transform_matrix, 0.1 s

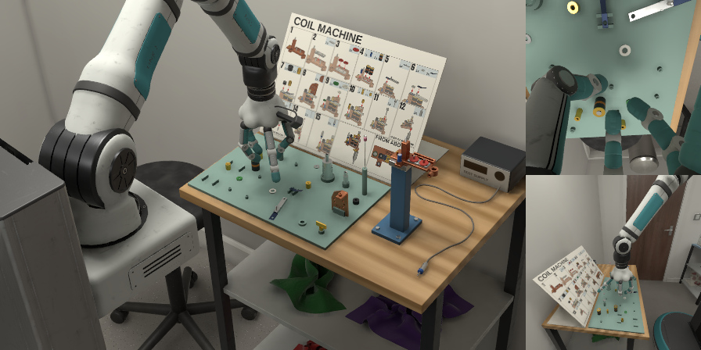R 601 204 86, 0 0 -100, -61 79 0, 30, tips 0 -23 147, 113 -36 129, 14 18 147, -13 18 146, -113 -37 129. Base. Camera -444 -944 1162, 54 60 -59, 71 -70 -6
matrix: -0.790 -0.614 -0.001 0.601 -0.614 0.790 -0.004 0.204 0.004 -0.002 -1.000 0.086; gripper: 0.030; thumb: 0.000 -0.023 0.147; index: 0.113 -0.036 0.129; middle: 0.014 0.018 0.147; ring: -0.013 0.018 0.146; little: -0.113 -0.037 0.129
base: 0.000 0.000 0.000

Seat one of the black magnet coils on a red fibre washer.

matrix: -0.777 -0.630 0.003 0.616 -0.630 0.777 0.001 0.249 -0.002 -0.001 -1.000 0.067; gripper: 0.029; thumb: 0.000 -0.022 0.147; middle: 0.013 0.018 0.147; little: -0.113 -0.036 0.129
